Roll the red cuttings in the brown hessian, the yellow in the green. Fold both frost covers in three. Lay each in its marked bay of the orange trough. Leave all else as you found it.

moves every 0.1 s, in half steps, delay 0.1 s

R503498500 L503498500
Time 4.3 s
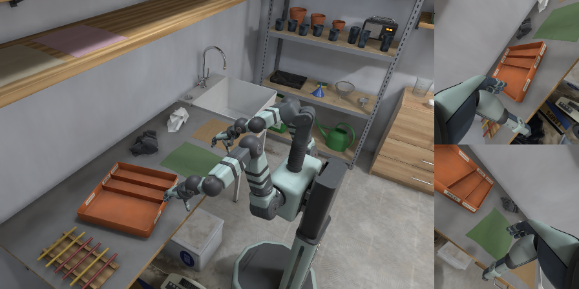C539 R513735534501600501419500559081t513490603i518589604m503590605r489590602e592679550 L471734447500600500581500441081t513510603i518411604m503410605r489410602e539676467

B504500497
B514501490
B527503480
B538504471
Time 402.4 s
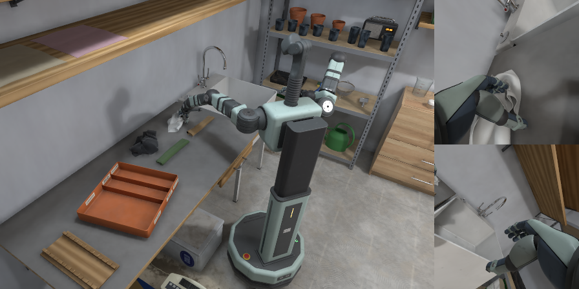C539 R618745683466583545450444566066t513500604i518579605m504579605r490579602e670661643 L452791686495600503543505410071t512502605i518419605m504418605r490418602e502709613

L501506496m500503500
hold
hold
Li500500501
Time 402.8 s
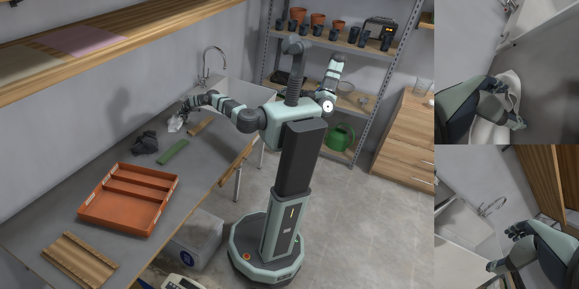C539 R618745683466583545450444566066t513500604i518579605m504579605r490579602e670661643 L452791686495600503543505410071t512502605i518419606m503419605r490419602e502709613

Lt500502500i500502501m500503501
Lt500498499i500503500m500504500r500503500
Lt500497500i500502500m500502500r500505500
Lt501483501i500508501m500506501r500505500
Lt501500500i500501500m500503501r500501500
Lt500496500i500502500r500501500
L502506493t500488499i500507500m500506500r500504500
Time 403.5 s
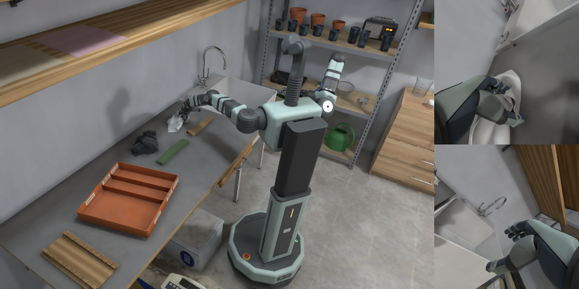C539 R618745683466583545450444566066t513500604i518579605m504579605r490579602e670661643 L452791686495600504543505410058t513493606i518425606m503420605r490423602e502709613

Lt500501499i500500499m500504500r500502500
Lt500498500i500501500r500503500
Lt500508499i500497499m500504500r499500500
L502506493t500502500i500499500m500502501
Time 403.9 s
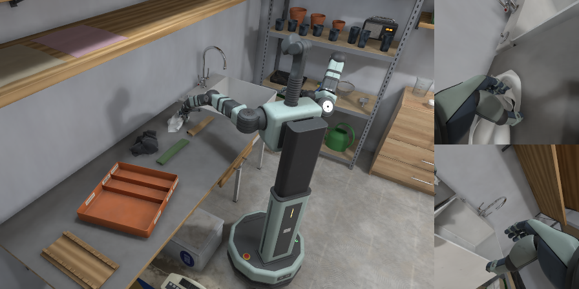C539 R618745683466583545450444566066t513500604i518579605m504579605r490579602e670661643 L452791686495600504543505410055t513492605i518427606m503421605r490425602e502709613

Li500502500m500505501r500503500
L502508493t500499500i500502500m500506501
hold
hold
hold
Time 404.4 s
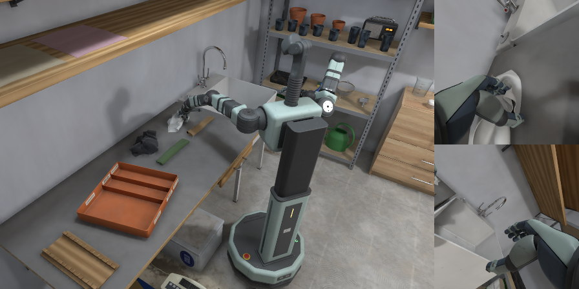C539 R618745683466583545451444566066t513500604i518579605m504579605r490579602e670661643 L452791687495600504543506410055t513493605i518428605m503423605r490427602e502710613

L503508492t500495500i500503500m500502500r500504500
Lt500499500i500501500r500502500
Lt500498500i500503500m500505500r500503500
hold
hold
Lm500505501
Lm500505501
hold
Lm501505500
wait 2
Lm500505500
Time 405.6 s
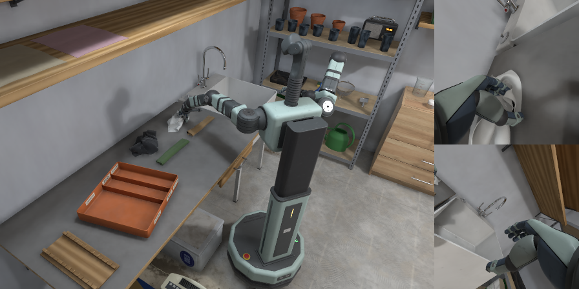C539 R618745683466583545450444566066t513500604i518579605m504579605r490579602e670661643 L452791687495600504543506410050t513491605i518431605m503426605r490430602e502710613

Lt500499500
L503510492t500497500i500503500r500504500
Lm500505500
L502508490
hold
Lm500505501
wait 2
L503510492t500493499i500504500m500502500r500503500
Lt501481496i500511498m500506499r500504500
Lt502470491i500517496m500510498
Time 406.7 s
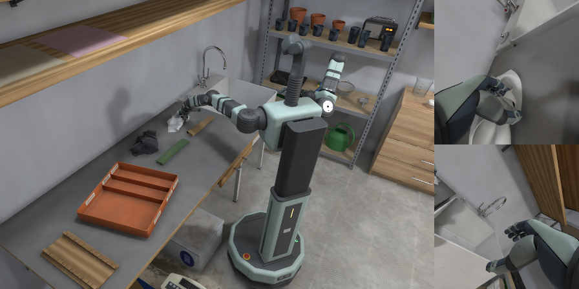C539 R618745683466583545450444566066t513500604i518579605m504579605r490579602e670661643 L452791687495600504543506410040t513485604i517435605m503428605r490433602e502710613

Lt503470489i500519495m500513498r500505500
Lt501483494i500512497m500511499r500507500
Lt500495499m500508500r500509500
Lt500501502i499505500m500504501r500508500
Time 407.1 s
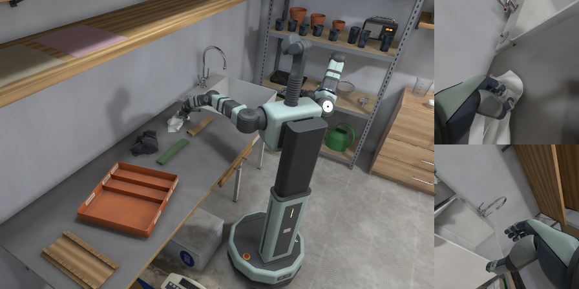C539 R618745683466583545450444566066t513500604i518579605m504579605r490579602e670661643 L452792687495600504543505410004t515461598i518449603m503439603r490437602e502710613

L502506493r500507500
Lt499504503i500504500r500507500
L502508493t500497499i500507498m500503499r500506500
Lt500497500i500506499m500503500r500506500
Lt501486494i500511496m500506499r500505498
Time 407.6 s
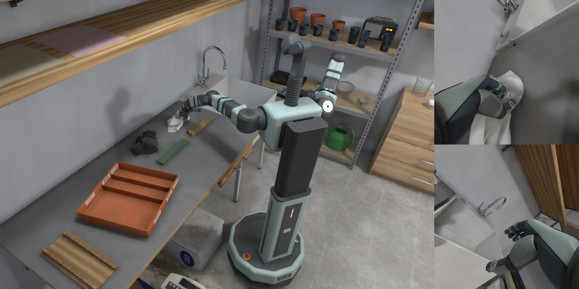C539 R618745683466583545450444566066t513500604i518579605m504579605r490579602e670661643 L452792687495600503543505410004t514464601i517451604m503444604r490445603e502710613

Lt503478488i499516493m500507498r500507497
Lt503477486i499518492m500508497r500507497
Lt503477486i499519492r500504499
Lt504477486
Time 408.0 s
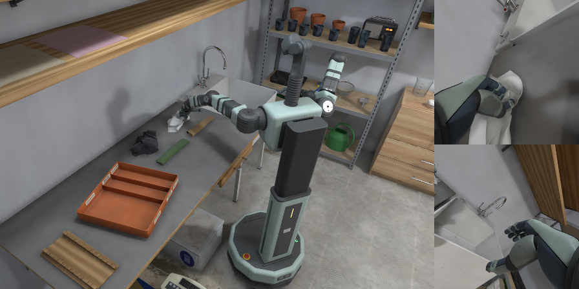C539 R618745683466583545450444566066t513500604i518579605m504579605r490579602e670661643 L453792687495600503543505410000t513462601i516450604m503449603r489450601e502710613

L502508493t503476486i499520491m501506498r501502500
Li496520491r501503499
hold
Lt504476486i499521491m500507498r500503499
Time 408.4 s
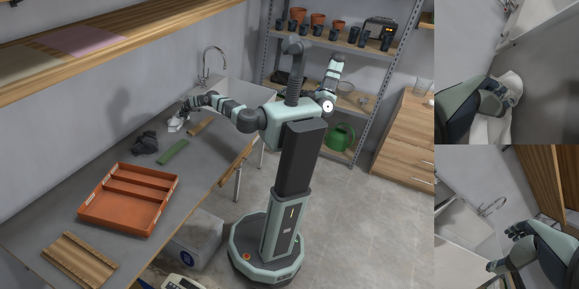C539 R618745683466583545450444566066t513500604i518579605m504579605r490579602e670661643 L452792687495600503543505410000t513461601i517450605m504450603r490451601e501710613

Li498522490
hold
Lt504475485m500507497
hold
hold
Li499523489
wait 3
L500500492
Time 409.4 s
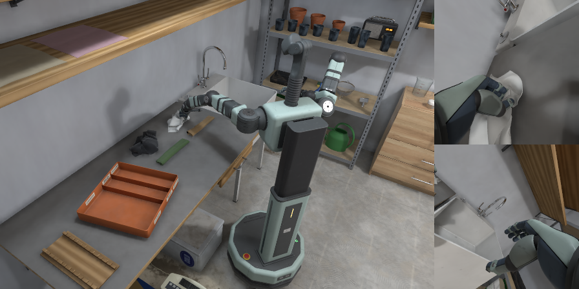C539 R618745683466583545450444566066t513500604i518579605m504579605r490579602e670661643 L452792687495600503543505410000t513461601i517450605m503450603r490452601e501710613

L502488490500500500500
L502474493503500500500t505475484
L501460496506500500500m501508497
L503454497506500500500
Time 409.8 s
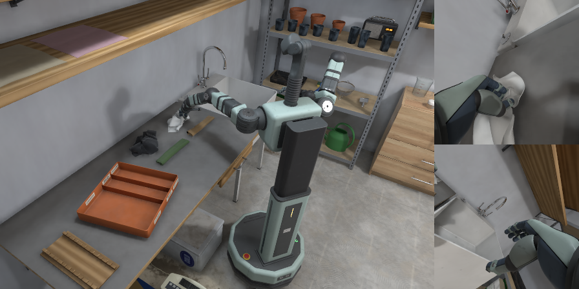C539 R618745684466583545450444566066t513500604i518579605m504579605r490579602e670661643 L452788686495600504543506410000t513461601i517450605m503450604r490452601e502706613

L503450497507502502500
L503450497507502502500t505474484
L501452496507500502500r500502500
L503450494507500502500
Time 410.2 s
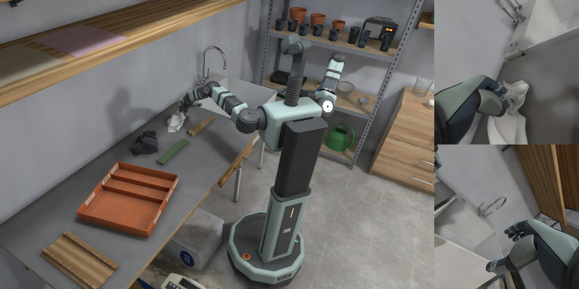C539 R618745683466583545450444566066t513500604i518579605m504579605r490579602e670661643 L453778686495599510542511410000t513461601i517450605m503451604r490452601e502696613

L503444494508502503500
L503438494511504503500r500503499
L503434492513504504500i500524489
L502430490514502506500
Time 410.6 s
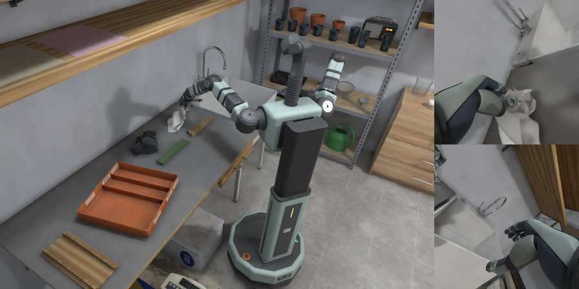C539 R618745683466583545450444566066t513500604i518579605m504579605r490579602e670661643 L453766685493598517540518410000t513461601i517450606m503451604r490453601e503685611

L503430492514502506500r501503499
L504432490514502506500t505473483
L504432490515504507500m501508496
L504432490517504506500
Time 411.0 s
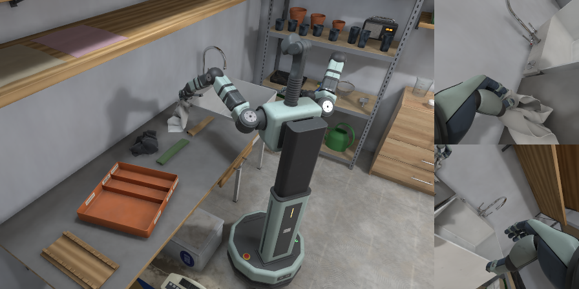C539 R618745683466583545450444566066t513500604i518579605m504579605r490579602e670661643 L454749684488595529536531412000t513461602i517451606m503451604r490454601e504671605

L503432489515504504500
L504432487514504506500
L506432489514504506500
L510430490514504506500
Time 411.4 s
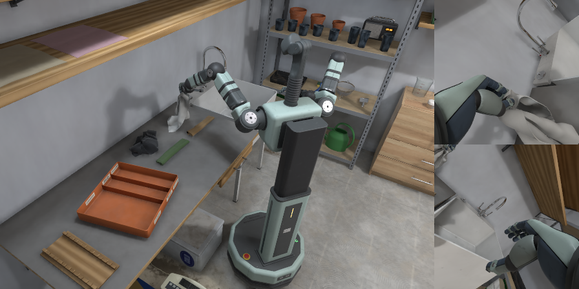C539 R618745683466583545450444566066t513500604i518579605m504579605r490579602e670661643 L455737682485591539532541415000t513461602i517450606m504451604r490454601e505664601

L510432490514504506500
L511432492513504504500
L511434492511504503500
L516434493513504504500
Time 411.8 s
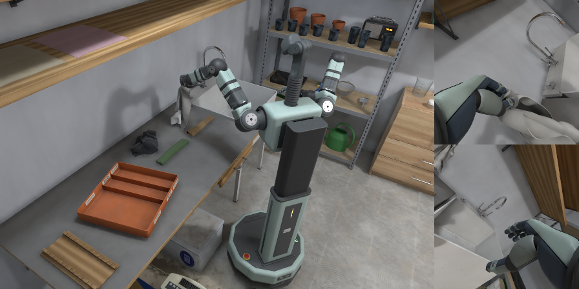C539 R618745683466583545450444566066t513500604i518579605m504579605r490579602e670661643 L457722681483586548528551418000t513461602i517450606m504451604r490454601e508657595

L517438492513504504500
L510460493
hold
hold
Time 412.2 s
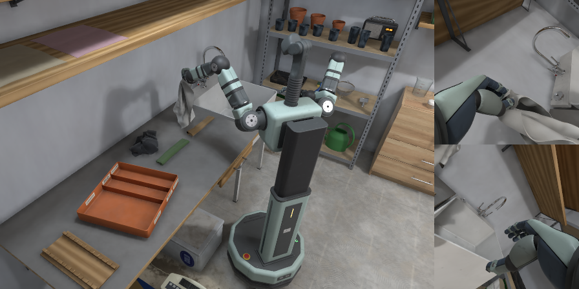C539 R618745683466583545450444566066t513500604i518579605m504579605r490579602e670661643 L460712680483583554525556421000t513461602i517450606m504451604r490454601e510651590

hold
hold
hold
hold
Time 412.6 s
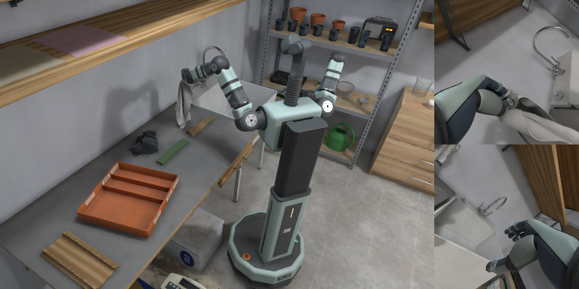C539 R618745684466583545450444566066t513500604i518579605m504579605r490579602e670661643 L459712680483583554525556421000t513461602i517450606m504451604r490454601e510651590

L501496496
hold
hold
hold
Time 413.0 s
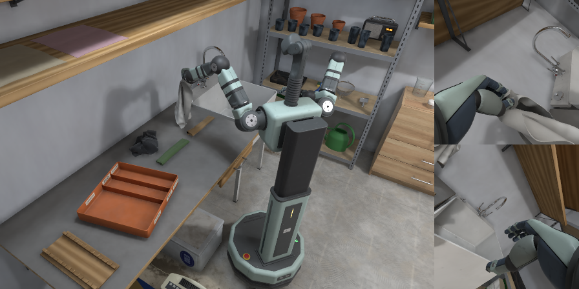C539 R618745683466583545450444566066t513500604i518579605m504579605r490579602e670661643 L459712680483583554525556421000t513461602i517450606m504451604r490454601e510651589

hold
hold
hold
Le479504484
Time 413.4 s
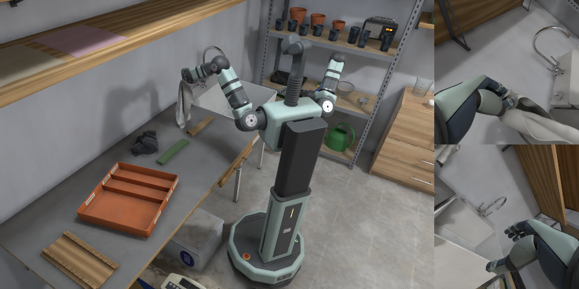C539 R618745683466583545450444566066t513500604i518579605m504579605r490579602e670661643 L459712680483583554525556421000t513461602i517450606m504451604r490454601e510651589

L501500499e460506464
Le451510458
Le453514460
L503498497e454520461
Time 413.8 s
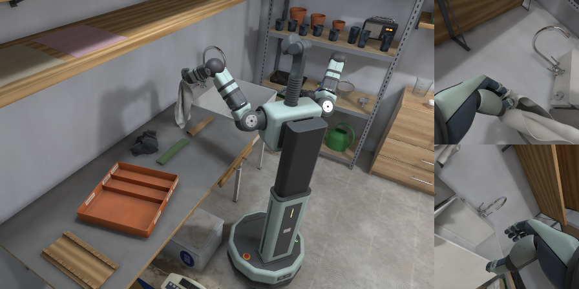C539 R618745683466583545450444566066t513500604i518579605m504579605r490579602e670661643 L459712680483583554525556421000t513461602i517450606m504451604r490454601e503652583

Le454524464
Le455528468
L501498499e458532471
L503498500500502503500e459538473
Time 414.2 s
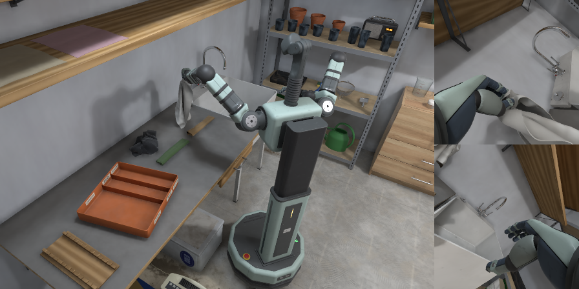C539 R618745683466583545450444566066t513500604i518579605m504579605r490579602e670661643 L459712680483583554526556422000t513461602i517450606m504451604r490454601e493656574

Le461540477
Le464540480
L503498497e468542484
L504498499e470544487
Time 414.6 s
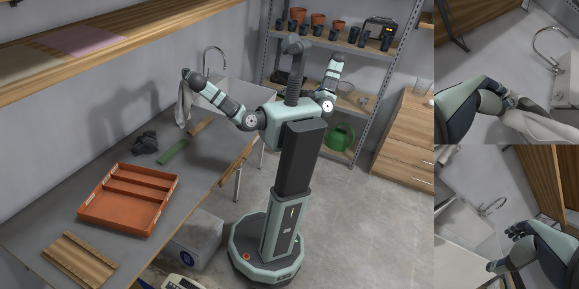C539 R618745683466583545450444566066t513500604i518579605m504579605r490579602e670661643 L459712680483582554525557421000t513461602i517450606m504451604r490454601e483667567

Le473544490
Le476544493
L501498499e479542495
L503496500e482540498
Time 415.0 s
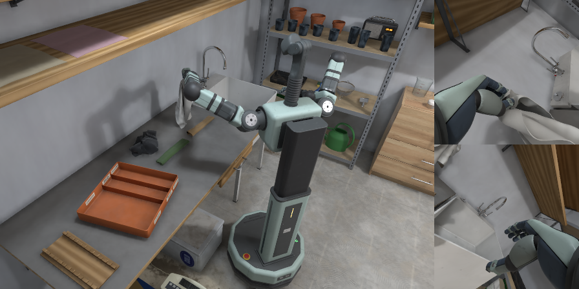C539 R618745683466583545450444566066t513500604i518579605m504579605r490579602e670661643 L459712680483583554525556421000t513461602i517450606m504451604r490454601e478676564

L509482497504502501500e487530496
L516454493508504503500e495510489
L523432492513506504500
L527428491513506504500
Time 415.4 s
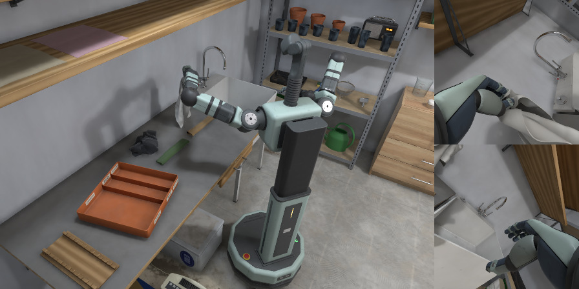C539 R618745684466583545450444566066t513500604i518579605m504579605r490579602e670661643 L461706679483580557523560423000t513461602i517450606m504451604r490454601e476680562

L530434491511506503500
L531438492511506503500
L531440492511506503500
L534442492510506502500
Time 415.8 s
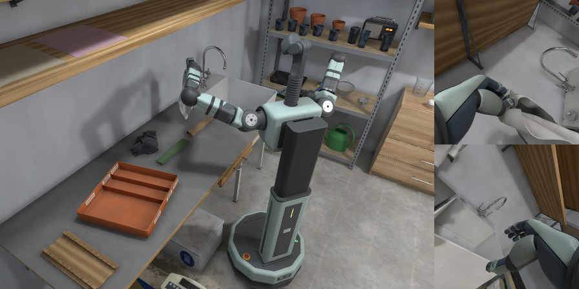C539 R618745683466583545450444566066t513500604i518579605m504579605r490579602e670661643 L467692678483574565518567428000t513461602i517450606m504451604r490455601e476677559

L540444489510508502500
L547446488510508502500
L550454488507508502500
L554460492506510500500
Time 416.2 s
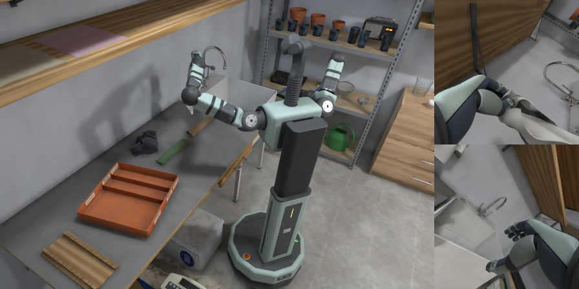C539 R618745683466583545450444566066t513500604i518579605m504579605r490579602e670661643 L476680676486569571513572432000t513461602i517450606m504451604r490455601e477675556

L559464495506510500500
L562470498506510500500
L562472498506510500500
L564476500506508500500e507488513
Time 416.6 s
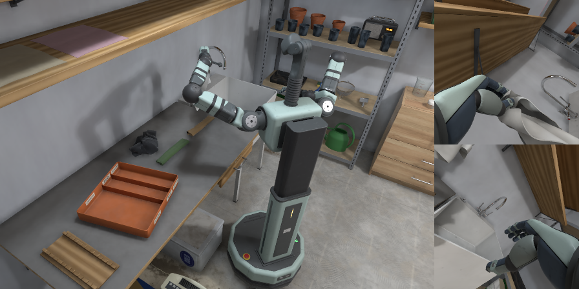C539 R618745683466583545450444566066t513500604i518579605m504579605r490579602e670661643 L488673676491566574508575434000t513461602i517450606m504451604r490455601e479672556

L565478501503508500500e508486517
L565482501503508500500
L566482502503510500500r500501500
L566484502503508500500
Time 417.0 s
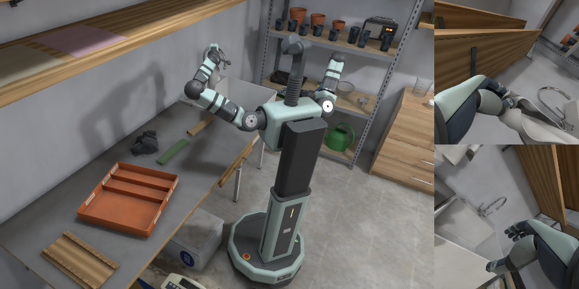C539 R618745683466583545450444566066t513500604i518579605m504579605r490579602e670661643 L503668677496564577504577436000t513461602i517450606m504451604r490455601e481668559

L568486504503508500500
L568490504503508500500r500502499
L565492504503508500500
L562494504501508501500
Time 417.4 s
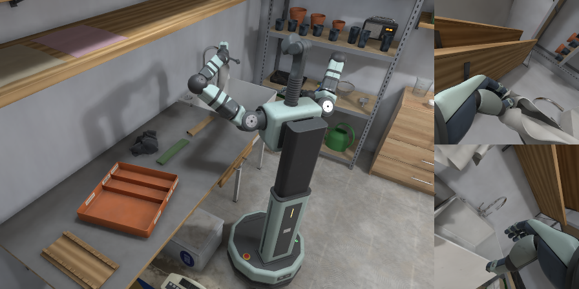C539 R618745683466583545450444566066t513500604i518579605m504579605r490579602e670661643 L517666678500563578500578437000t513461602i517450606m504451604r490456600e484663563

L555496502501508501500r500501500
L545498501
L530498499501504499500
L513498499r500501500
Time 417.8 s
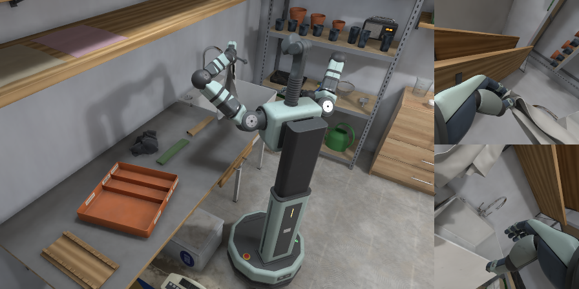C539 R618745683466583545450444566066t513500604i518579605m504579605r490579602e670661643 L528665679504562578497578438000t513461602i517450606m504451604r490457600e488659567

hold
hold
hold
Lr500501500
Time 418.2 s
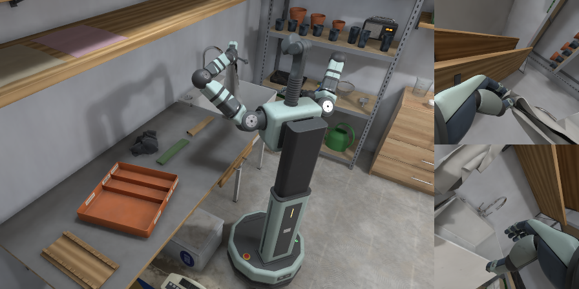C539 R618745683466583545450444566066t513500604i518579605m504579605r490579602e670661643 L529665680505562578497579438000t513461602i517450606m504451604r490458600e489659567

Li499525488
hold
Lr500501500
hold
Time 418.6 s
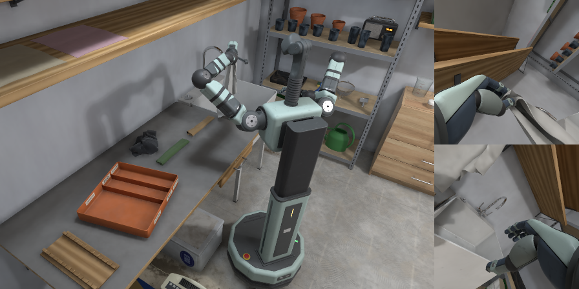C539 R618745683466583545450444566066t513500604i518579605m504579605r490579602e670661643 L529665680505562578497579438000t514461602i519451606m504450604r490459600e489659567

hold
Lr500501500
hold
Lm500509496
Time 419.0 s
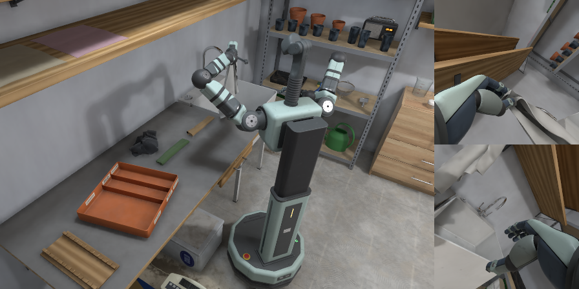C539 R618745683466583545450444566066t513500604i518579605m504579605r490579602e670661643 L529665680505562578497579438000t514461602i519451606m504450604r490460600e489659567

Lr500501500 B500498505
B499493515
B498487528
B498482540
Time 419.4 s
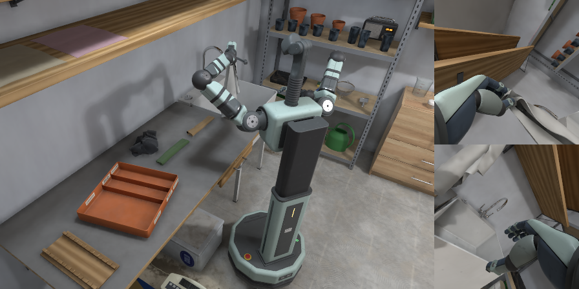C539 R615745684465583544448444565066t513500604i518579605m504579605r490579602e670661645 L526665678502562578499579438000t514461602i519451606m504450604r490461600e490659565

B498477550
Lr500499500 B498473559
B498470567
B498468573
